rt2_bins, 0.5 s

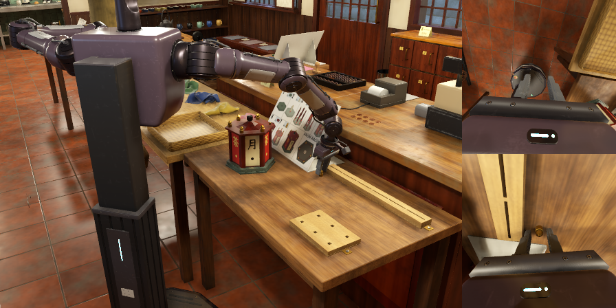R 489 -547 27, 10 17 -98, -86 51 0, 32. L 413 348 295, 0 -1 -100, 78 -63 0, 36. Base. Camera -1116 -697 826, 86 29 -41, 30 -95 -4

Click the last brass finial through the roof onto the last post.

0 128 128 128 126 128 128 241 128 128 128 128 128 128 172 128 128 128
